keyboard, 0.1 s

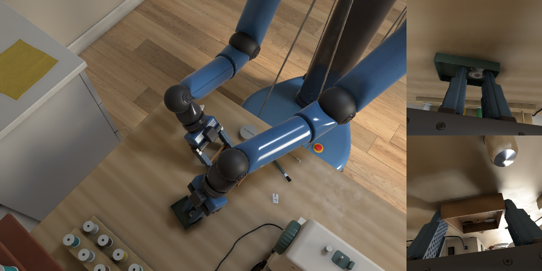R 26 893 375, 50 77 -40, 63 0 78, 80. L -58 893 203, -48 82 -32, 55 0 -84, 25. Camera 916, -2 90 44, 100 3 0

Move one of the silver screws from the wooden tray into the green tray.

R> x3 L> d5 r10 w3 x3
